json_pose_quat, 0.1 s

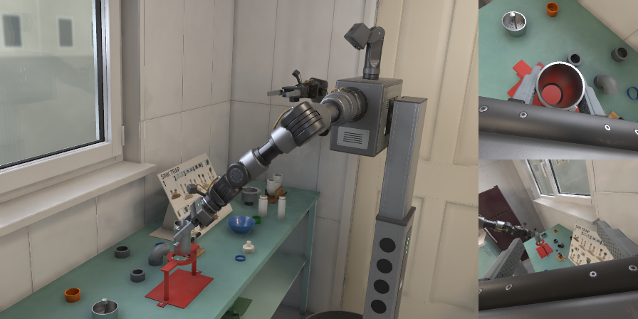R 447 -16 561, 35 94 -7, 93 -35 -9, 110. L 397 771 194, 57 44 -70, 62 -79 1, 51. Camera -394 1822 779, 47 -84 -25, -87 -50 5
{"right": {"position": [0.447, -0.016, 0.561], "rotation": [0.415, -0.619, -0.390, -0.540], "gripper": 0.110}, "left": {"position": [0.397, 0.771, 0.194], "rotation": [0.124, -0.871, -0.302, -0.368], "gripper": 0.051}}

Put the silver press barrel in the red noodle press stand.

{"right": {"position": [0.446, -0.017, 0.561], "rotation": [0.416, -0.619, -0.390, -0.541]}, "left": {"position": [0.398, 0.771, 0.180], "rotation": [0.126, -0.870, -0.302, -0.369], "gripper": 0.041}}
